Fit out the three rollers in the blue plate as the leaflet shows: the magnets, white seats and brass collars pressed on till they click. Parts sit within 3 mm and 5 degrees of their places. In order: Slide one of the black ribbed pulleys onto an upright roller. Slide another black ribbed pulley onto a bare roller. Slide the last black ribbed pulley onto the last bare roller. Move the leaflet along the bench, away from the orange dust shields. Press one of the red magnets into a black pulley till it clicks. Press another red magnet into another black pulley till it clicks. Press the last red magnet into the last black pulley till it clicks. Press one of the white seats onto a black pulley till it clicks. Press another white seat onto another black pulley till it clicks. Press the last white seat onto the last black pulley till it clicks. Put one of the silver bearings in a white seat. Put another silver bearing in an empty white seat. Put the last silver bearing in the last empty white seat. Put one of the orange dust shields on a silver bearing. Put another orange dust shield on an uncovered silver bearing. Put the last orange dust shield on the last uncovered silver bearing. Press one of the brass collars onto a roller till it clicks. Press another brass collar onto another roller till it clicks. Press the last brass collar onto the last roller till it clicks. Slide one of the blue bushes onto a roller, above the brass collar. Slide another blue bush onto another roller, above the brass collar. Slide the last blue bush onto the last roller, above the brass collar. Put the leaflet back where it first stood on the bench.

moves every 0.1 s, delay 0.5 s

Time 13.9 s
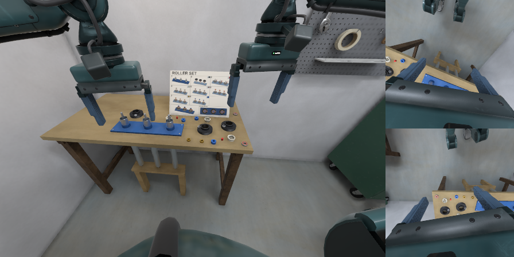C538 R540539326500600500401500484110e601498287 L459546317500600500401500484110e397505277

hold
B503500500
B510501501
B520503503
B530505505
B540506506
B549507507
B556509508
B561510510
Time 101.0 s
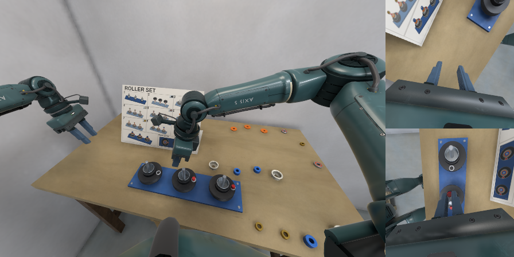C538 R481592320473596501505501600010e566522317 L396589348528596502507500400038e381533272

R499512501
R500506501
hold
hold
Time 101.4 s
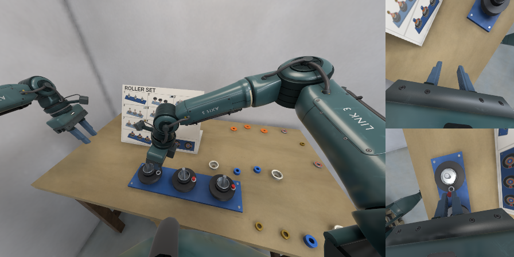C538 R469601322473596505520501598010e554525318 L396589348528596502507500400038e381533272

hold
R500501500
R500502501
R500503501
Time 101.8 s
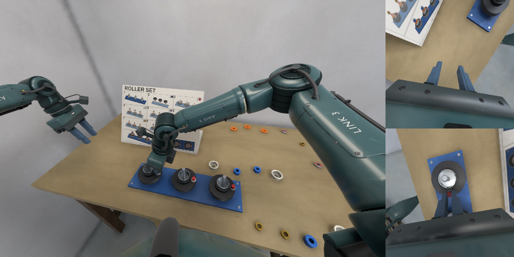C538 R468606322473596505521501598010e553527319 L396589348528596502507500400038e381533272

R500503501
R500503500
R500504500
R500504500
R500504500
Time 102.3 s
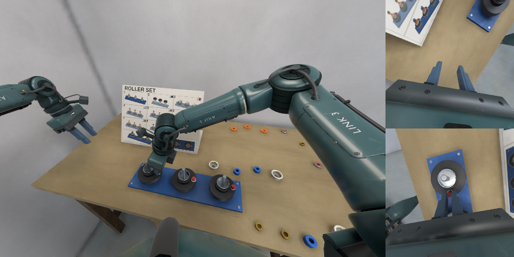C538 R468606323473596505521501598010e553527319 L396589348528596502507500400038e381533272

R500504500
R500505500
R500506500
R500506500
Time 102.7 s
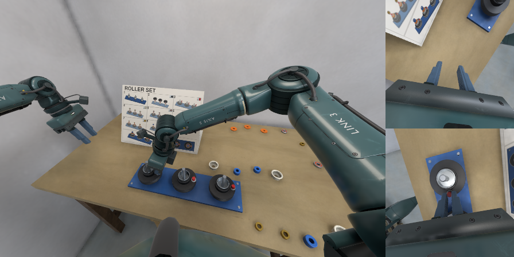C538 R468608323473596505521500598010e553528319 L396589348528596502507500400038e381533272

hold
hold
R500504500
R500502500
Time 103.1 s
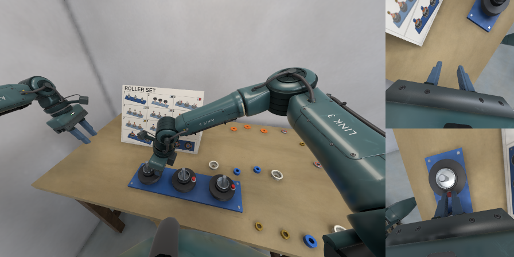C538 R468609323472596506521500598010e553529319 L396589348528596502507500400038e381533272

R500501500
R500500500
hold
R500500500500500500510
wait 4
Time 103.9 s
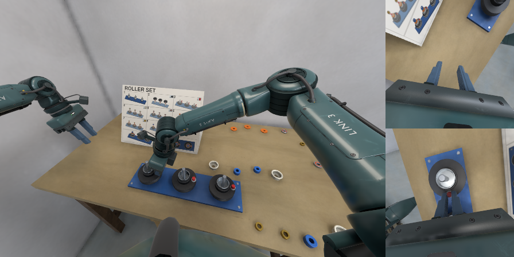C538 R468609323473596505521500598010e553529319 L396589348528596502507500400038e381533272

hold
R500494500
R501487500
R506481505
R514479511501500500537
R527484519501500501500
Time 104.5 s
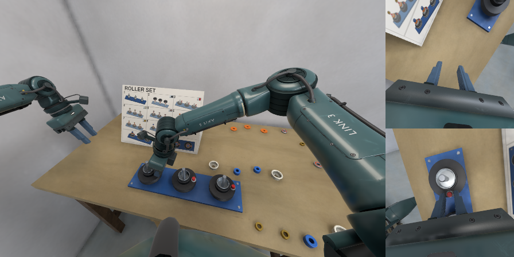C538 R468609323473596505521500598020e553529319 L396589348528596502507500400038e381533272

R538492525
R547498526500500502500
R551501523500500502500
R553504518e549504487
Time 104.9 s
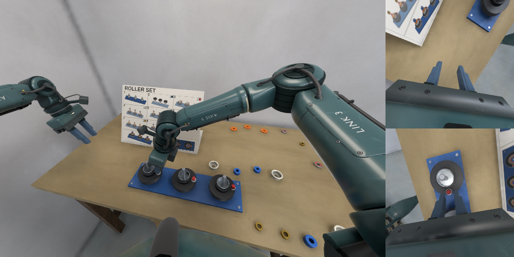C538 R471602325473596506521500598025e557526319 L396589348528596502507500400038e381533272

R553506515501500501500e546504484
R553509510501500502500e545507481
R552513506
R546518502500500501500
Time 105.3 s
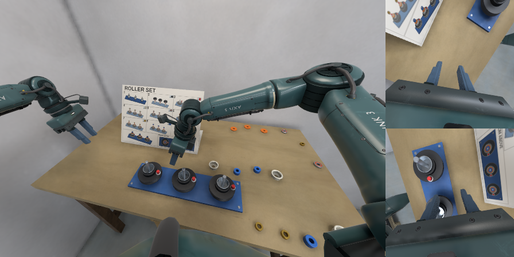C538 R492600335470595506521500598057e576527316 L396589348528596502507500400038e381533272

R537521500
R526522499
R517522499500500500500
R508517499
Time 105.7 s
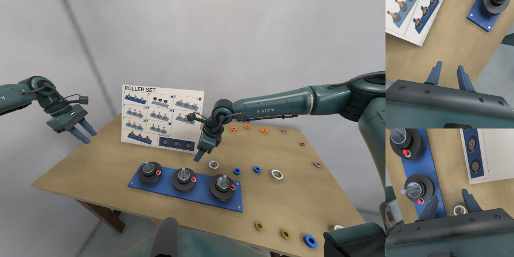C538 R511603339468594507521500598057e595529308 L396589348528596502507500400038e381533272

R504512500
R501506500
R500502500
hold
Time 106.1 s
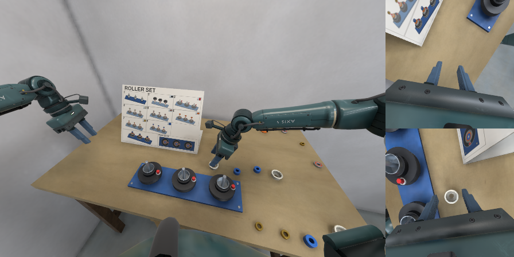C538 R523612338467594507521500598057e604535303 L396589348528596502507500400038e381533272

hold
hold
R499502500
R498505500
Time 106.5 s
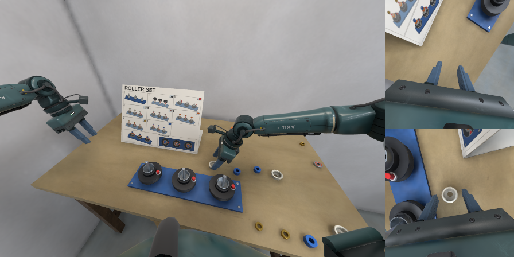C538 R524615338467594507521500598057e604536303 L396589348528596502507500400038e381533272

R499507500
R499508500
R500507499
R500506499
R500504500
hold
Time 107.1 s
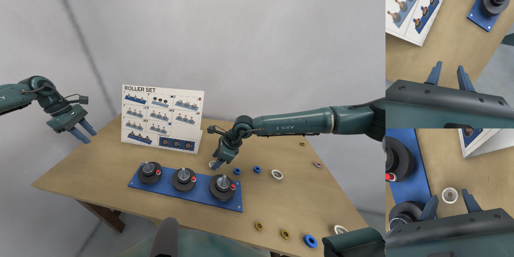C538 R524617338467594507521500598057e603537303 L396589348528596502507500400038e381533272

R500501500
R500500500500500500460
R500500500500500500460
R500500500500500500460
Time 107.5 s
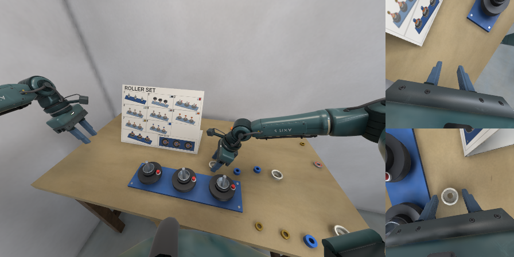C538 R524619338467594507521500598057e603538304 L396589348528596502507500400038e381533272

R500500500500500500460
R500500500500500500490
R500500500500500500490
R500500500500500500490
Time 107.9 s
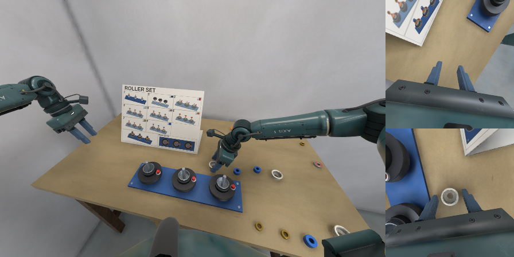C538 R524620338467594507521500598050e603538304 L396589348528596502507500400038e381533272

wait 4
R500494500
R499486500e502491498
R496472500e501486498
R492462498e500483498
R483455496500499500500e495480501
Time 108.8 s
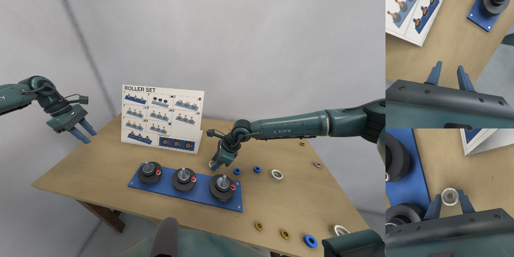C538 R524620338467594507521500598040e603538304 L396589348528596502507500400038e381533272

R473455494e485479507
R462460492500498500500e475479513
R455468491e468481516
R450477490500499500500e461484518
